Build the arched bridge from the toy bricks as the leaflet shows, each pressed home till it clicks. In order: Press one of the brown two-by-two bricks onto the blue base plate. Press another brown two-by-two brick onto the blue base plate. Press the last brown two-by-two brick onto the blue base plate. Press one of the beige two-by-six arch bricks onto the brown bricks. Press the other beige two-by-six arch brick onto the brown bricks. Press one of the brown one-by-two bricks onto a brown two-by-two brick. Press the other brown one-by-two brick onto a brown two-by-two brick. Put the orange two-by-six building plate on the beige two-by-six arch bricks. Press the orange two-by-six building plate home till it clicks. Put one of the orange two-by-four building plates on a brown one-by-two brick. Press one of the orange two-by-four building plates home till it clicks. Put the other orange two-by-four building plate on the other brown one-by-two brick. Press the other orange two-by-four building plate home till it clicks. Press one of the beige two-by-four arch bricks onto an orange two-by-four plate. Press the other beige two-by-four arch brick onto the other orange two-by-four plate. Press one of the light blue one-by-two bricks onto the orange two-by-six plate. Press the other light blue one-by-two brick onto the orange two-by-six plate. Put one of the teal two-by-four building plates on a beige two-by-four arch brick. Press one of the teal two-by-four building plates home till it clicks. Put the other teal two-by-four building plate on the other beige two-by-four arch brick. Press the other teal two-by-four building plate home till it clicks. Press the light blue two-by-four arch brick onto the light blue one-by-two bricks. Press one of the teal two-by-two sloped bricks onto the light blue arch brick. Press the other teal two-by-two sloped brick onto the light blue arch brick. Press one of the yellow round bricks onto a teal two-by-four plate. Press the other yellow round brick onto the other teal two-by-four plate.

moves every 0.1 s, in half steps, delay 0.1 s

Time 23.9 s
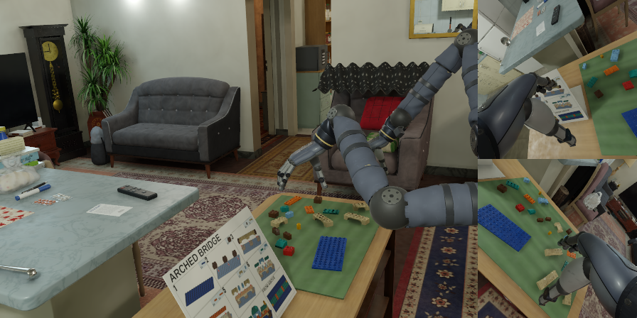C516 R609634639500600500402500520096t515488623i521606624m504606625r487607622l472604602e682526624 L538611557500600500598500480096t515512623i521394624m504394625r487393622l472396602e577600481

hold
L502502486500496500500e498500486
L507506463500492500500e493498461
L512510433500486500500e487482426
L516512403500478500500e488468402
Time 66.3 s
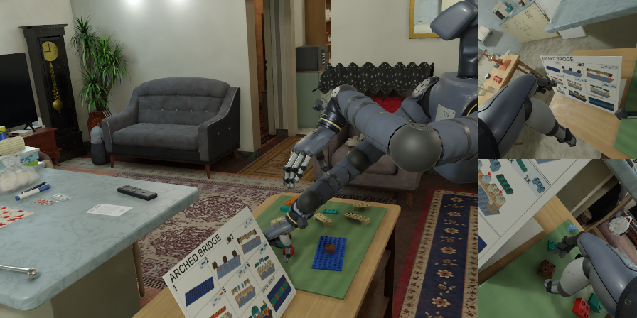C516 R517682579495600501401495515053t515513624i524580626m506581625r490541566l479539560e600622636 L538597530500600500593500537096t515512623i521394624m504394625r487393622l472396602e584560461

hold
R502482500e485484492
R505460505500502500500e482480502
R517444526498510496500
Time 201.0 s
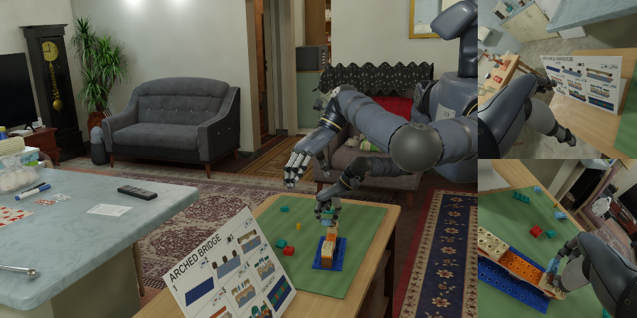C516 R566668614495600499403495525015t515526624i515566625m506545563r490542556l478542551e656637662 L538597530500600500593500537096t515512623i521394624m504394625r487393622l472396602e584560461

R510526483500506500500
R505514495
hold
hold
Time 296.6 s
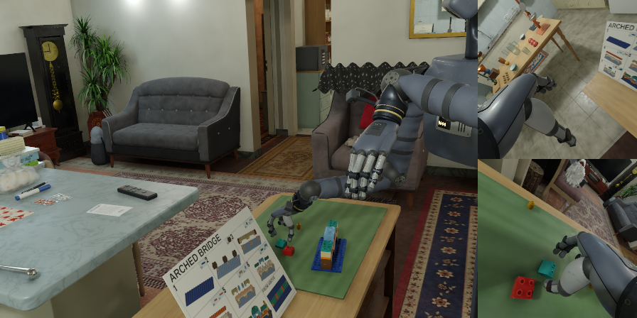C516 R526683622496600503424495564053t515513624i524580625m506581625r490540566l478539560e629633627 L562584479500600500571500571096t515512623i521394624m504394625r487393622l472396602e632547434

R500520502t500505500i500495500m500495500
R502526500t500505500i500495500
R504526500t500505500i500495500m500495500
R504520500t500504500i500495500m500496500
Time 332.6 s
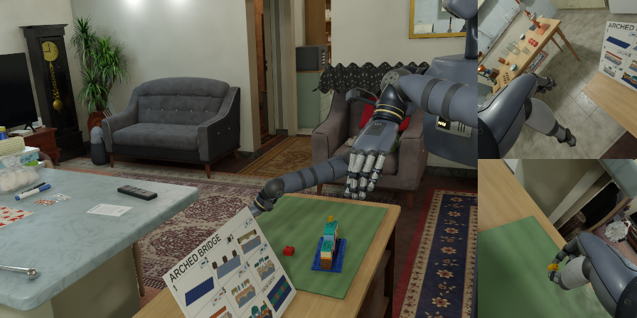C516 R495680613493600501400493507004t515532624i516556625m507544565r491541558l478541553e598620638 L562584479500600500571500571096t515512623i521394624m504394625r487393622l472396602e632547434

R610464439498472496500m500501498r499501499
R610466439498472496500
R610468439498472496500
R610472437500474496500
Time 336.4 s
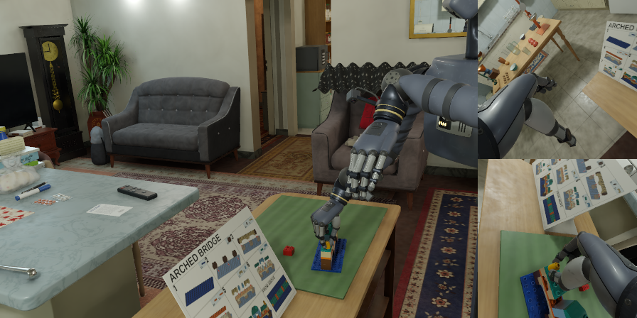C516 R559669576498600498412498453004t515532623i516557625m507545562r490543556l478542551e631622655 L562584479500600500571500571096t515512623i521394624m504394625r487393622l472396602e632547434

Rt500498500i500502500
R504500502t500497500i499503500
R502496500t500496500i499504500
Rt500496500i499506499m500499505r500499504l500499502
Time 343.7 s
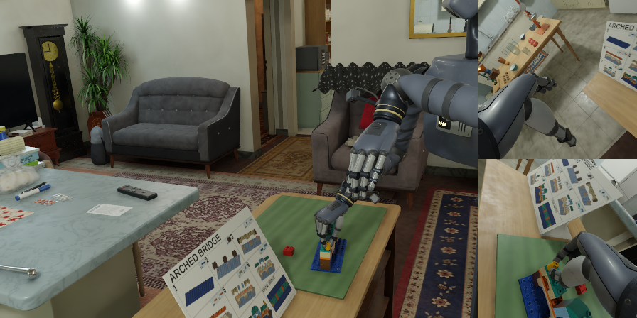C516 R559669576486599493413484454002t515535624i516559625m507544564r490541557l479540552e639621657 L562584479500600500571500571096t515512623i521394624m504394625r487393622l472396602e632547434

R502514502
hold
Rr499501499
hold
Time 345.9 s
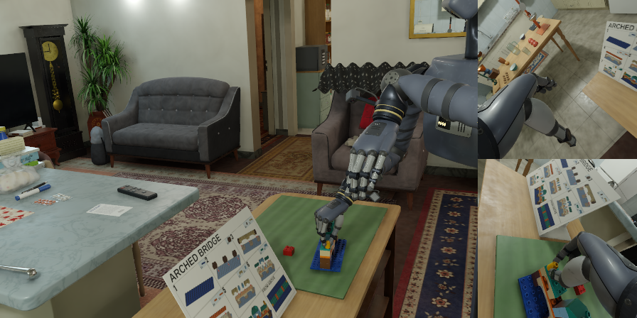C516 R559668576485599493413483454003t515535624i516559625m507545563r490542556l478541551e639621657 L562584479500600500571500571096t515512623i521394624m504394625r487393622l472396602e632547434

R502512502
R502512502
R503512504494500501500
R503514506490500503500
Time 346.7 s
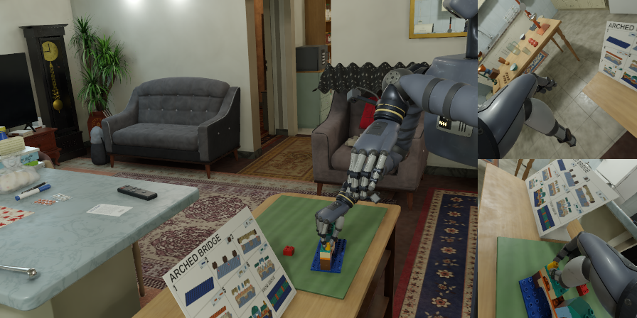C516 R559669576483598488413480454002t515536624i516560625m507545563r490543556l478541551e641620657 L562584479500600500571500571096t515512623i521394624m504394625r487393622l472396602e632547434

hold
R502510502t502509497i502491497
R504504500t500500501i500500501
R504502500t500498500i500501500
R504500500500500498500t500497500i499502500
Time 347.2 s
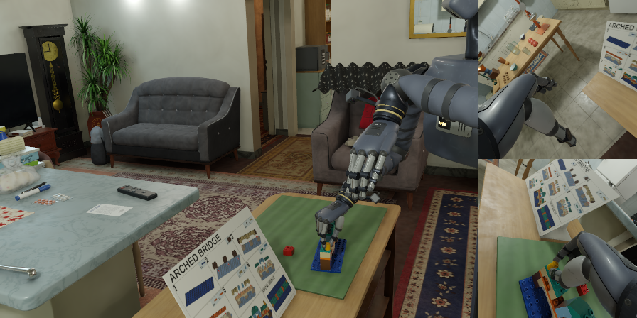C516 R559669576484598489413480454004t514535624i516562626m507545563r490543556l478541551e641621657 L562584479500600500571500571096t515512623i521394624m504394625r487393622l472396602e632547434

R500500500507502491500t500496499i499503499
R496498498512502483500t501494500i500505499m500500502r500499502l500499502
R497498496515502480500i500504500m500501504r500500504l500499504
R497500496515502480500t500496501i500502500m500499504r500499504l500499503
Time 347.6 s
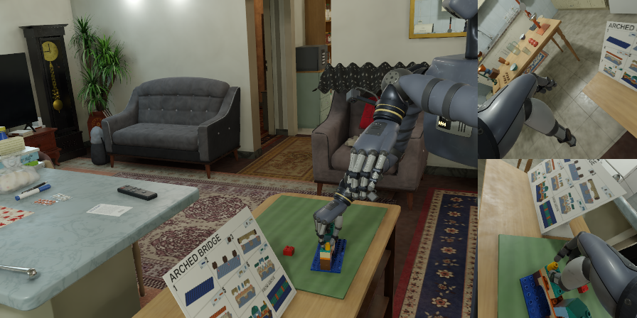C516 R559669576492600495411491454011t515530624i515566625m507545564r490542557l478541552e636621656 L562584479500600500570500571096t515512623i521394624m504394625r487393622l472396602e632547434

R498500498510500487500m499498507r500497504l501499505
Rm499499506r500498504
Rt500499500m500501504r500498504l501499504
Rm500500502r500500502l500500502
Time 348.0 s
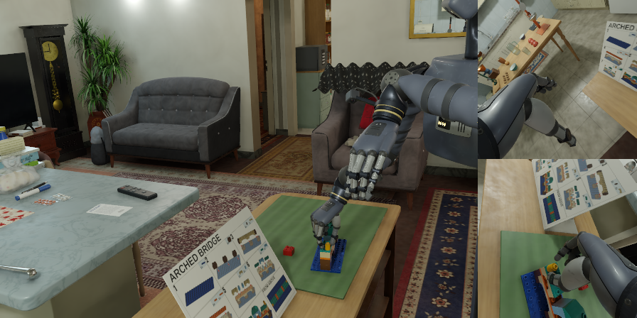C516 R559668575500600500411500454014t515527624i515567625m506544571r490540563l479539558e630623654 L562584479500600500571500571096t515512623i521394624m504394625r487393622l472396602e632547434

Rm500500502r500500502
hold
Rm500500502
Rm500500501r500500501
Rt500505500i500496500
R504504500
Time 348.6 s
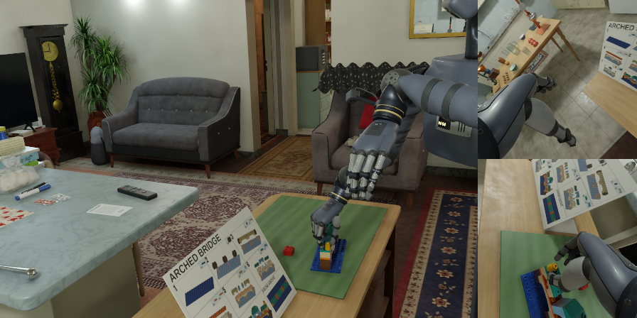C516 R559668575500600500411500454014t515526624i515567625m506544574r490540565l478539559e630623654 L562584479500600500571500571096t515512623i521394624m504394625r487393622l472396602e632547434

Rt500505500i500496500
Rt500504500i500496500
Rt500504500i500496500
Rt500499500i500496500
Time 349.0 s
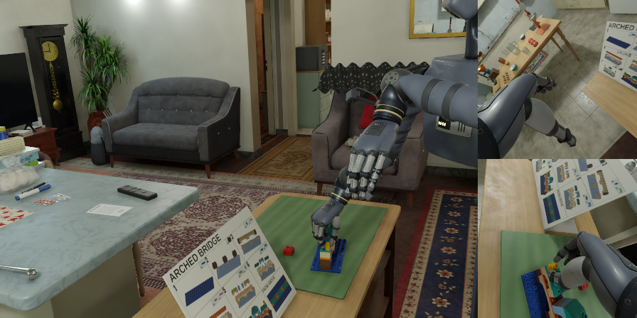C516 R559669575500600500411500454007t515531624i515563625m506544574r490540566l478539559e630623654 L562584479500600500571500571096t515512623i521394624m504394625r487393622l472396602e632547434

Rt500499500i500495500
Rt500502500i500499500
Rt501510498i501493498m500500499r500501499l501500499
Rt502517495i502487495m500500497r500500497l501500497
Rt502520493i503483493
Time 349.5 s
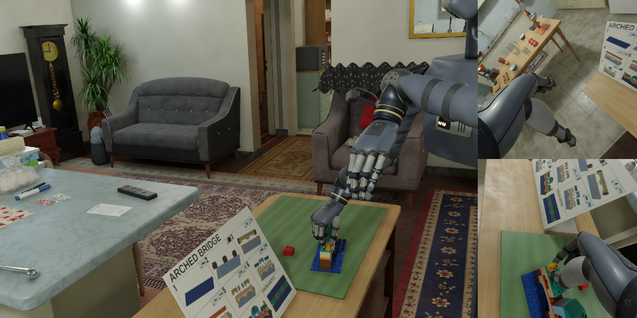C516 R559669575500600500411500454004t515533625i516559625m506544574r490540565l479540559e630623654 L562584479500600500571500571096t515512623i521394624m504394625r487393622l472396602e632547434

Rm500500497r500500497
Ri503482493m500500497r500500497l500500498
Rm500500497l501500498
Rt502519493m500500497r500500497l501501498
Rm500500497r500501497l500501498
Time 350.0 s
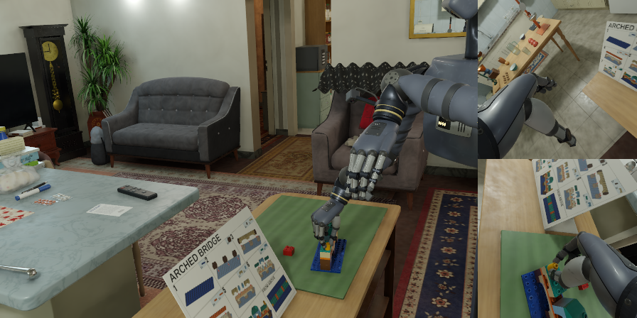C516 R559669575500600500411500455003t515534624i516559625m506544569r490540561l479540555e630623654 L562584479500600500571500571096t515512623i521394624m504394625r487393622l472396602e632547434

hold
R502502502m500500497r500501498l500500498
R502506502
R502510502m500500497r500501498l500501498
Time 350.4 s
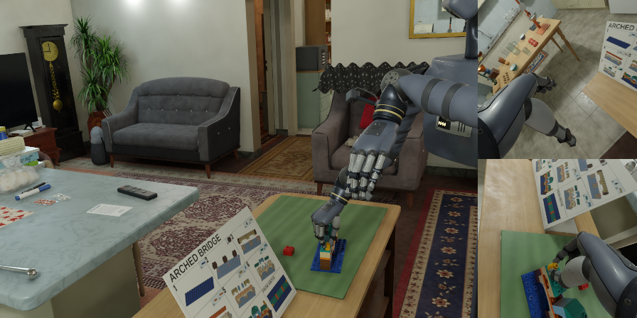C516 R559669575500600500411500454003t515534624i516559625m507544566r490541558l479541553e630623654 L562584479500600500571500571096t515512623i521394624m504394625r487393622l472396602e632547434

R504512500
R504512502
Rm500501499r499501499
R502512502500500498500
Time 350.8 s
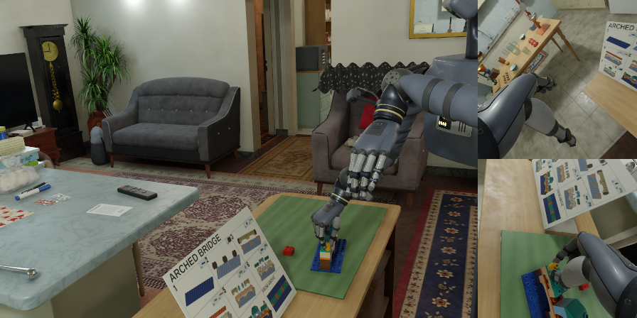C516 R559669575500600500411500454002t515534624i516559625m507544563r490541556l478542551e630623654 L562584479500600500571500571096t515512623i521394624m504394625r487393622l472396602e632547434

hold
hold
R504508502t501510497i501491497
R504504502t500501500i500500501
R502504502t500498500i500501500
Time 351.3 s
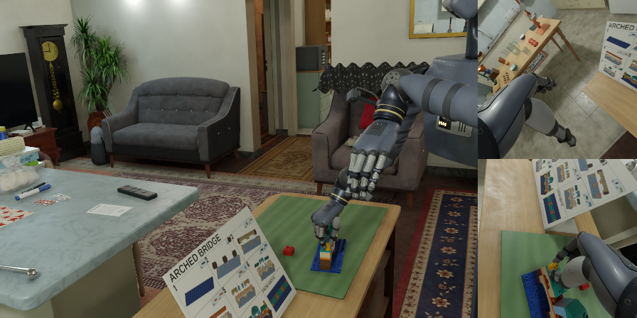C516 R559669575500600500411500454003t514534624i516559625m507545563r490542556l478542551e630623654 L562584479500600500571500571096t515512623i521394624m504394625r487393622l472396602e632547434

Rt500497500i500502500
R504502502t500497500i500503499
R504496500t500493500i499509500m500500502r500499502l500499501
R504486500t500485500i499516500m500498506r500498506l500499503
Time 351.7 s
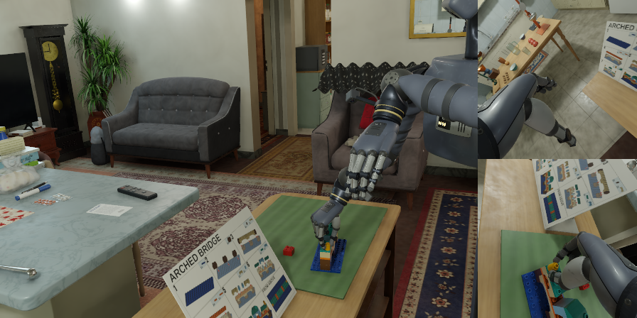C516 R559669575501600500411501454008t514530624i516561625m507545563r490542556l478542551e630623654 L562584479500600500570500571096t515512623i521394624m504394625r487393622l472396602e632547434

R501476506t501481500i500521500m500499504r500499505l500499503
R499468526500498500500i500515500m500499507l501499506
R496462552500496500500m499500506r500500502e466464544
R492456586500492500500t500497500m499500506r500500502l500500503e469434575
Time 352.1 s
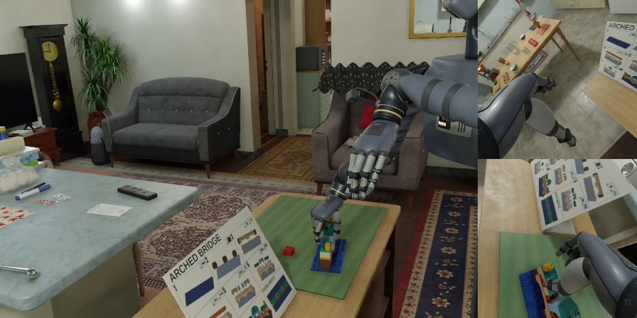C516 R558664577500600500411500454035t515513625i515582625m507544568r490541561l478540555e629621656 L562584479500600500570500571096t515512623i521394624m504394625r487393622l472396602e632547434

R486452613500490500500r500500502l500500502
R487450623500490500500m500500501r500500502
R489448622500490500500r500500502
R492448602498490500500r500500502l501499501e486380563
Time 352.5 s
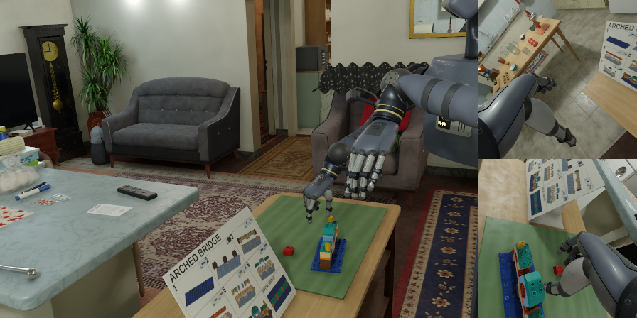C516 R555653599500600501415500448039t515509625i515584625m506544574r490540564l478540559e627599678 L562584479500600500571500571096t515512623i521394624m504394625r487393622l472396602e632547434

R495450578500492500500r500500502e492414535
R498454552500496500500
R498460530500498500500
R502476514
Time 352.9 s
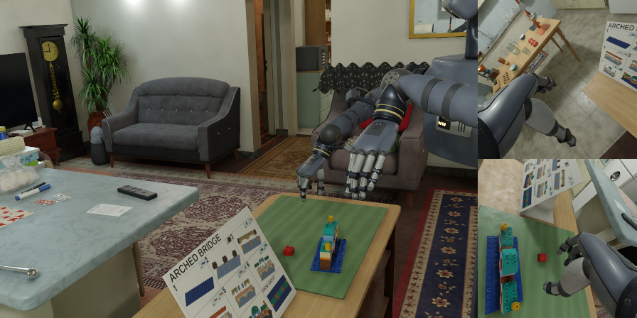C516 R553642616500600500418500443039t515509625i515584625m506544574r490540566l479539560e632579688 L562584479500600500571500571096t515512623i521394624m504394625r487393622l472396602e632547434

R503492504
hold
hold
hold
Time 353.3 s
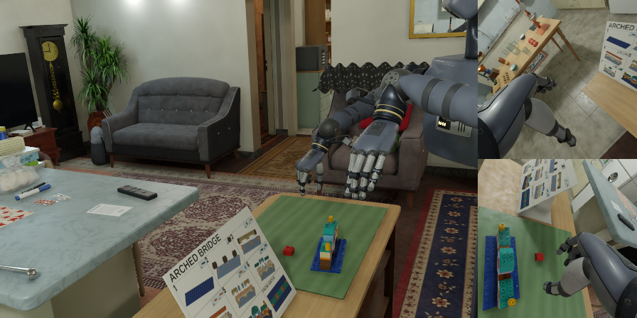C516 R553639618500600500418500443039t515509625i515584625m506544574r490540566l479539560e633579688 L562584479500600500570500571096t515512623i521394624m504394625r487393622l472396602e632547434

hold
hold
hold
hold
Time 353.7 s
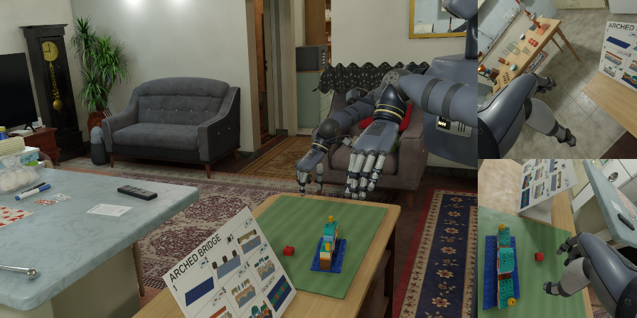C516 R553639618500600501418500443039t515509625i515584625m506544574r490540566l479539560e633579688 L562584479500600500571500571096t515512623i521394624m504394625r487393622l472396602e632547434

hold
hold
hold
hold
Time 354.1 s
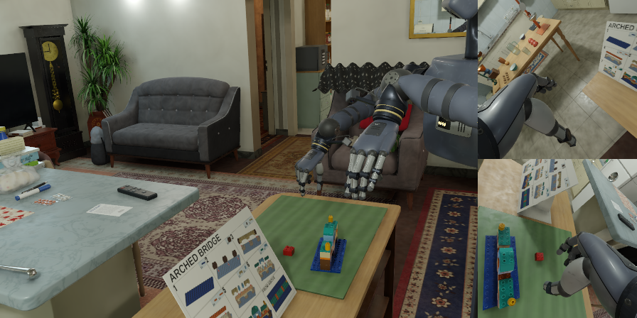C516 R553639618500600501418500443039t515509625i515584625m506544574r490540566l479539560e633579688 L562584479500600500571500571096t515512623i521394624m504394625r487393622l472396602e632547434

done
